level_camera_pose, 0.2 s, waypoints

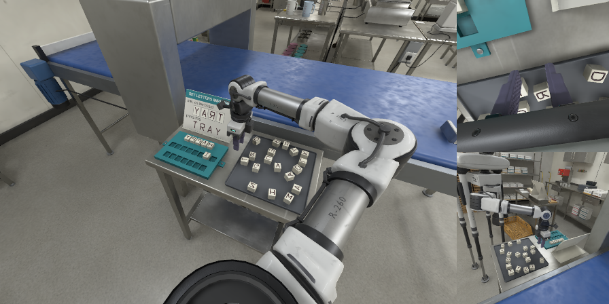R 39 497 528, -1 100 1, 44 0 90, 33. Base. Head 2 46. Camera 559, 0 72 70, 100 0 0
R510624382499600501544500590033 B500500500 E500500

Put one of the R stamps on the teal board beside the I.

R525624385500600501545499589033
